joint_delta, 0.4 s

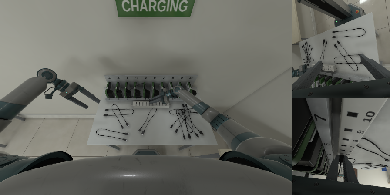R joints 32 28 -50 77 91 -58 -73, 583 -41 58, 1 79 -61, -100 0 0, 15. L joints 23 64 -27 105 101 -88 23, 455 364 235, -15 -55 -82, 1 83 -56, 128. Torso joints 911. Base. Head 0 56. Camera 125 1 804, 56 0 -83, 0 -100 0

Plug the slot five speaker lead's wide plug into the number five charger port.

R499493496486494502493491 L502499499498500499500500 B500500500
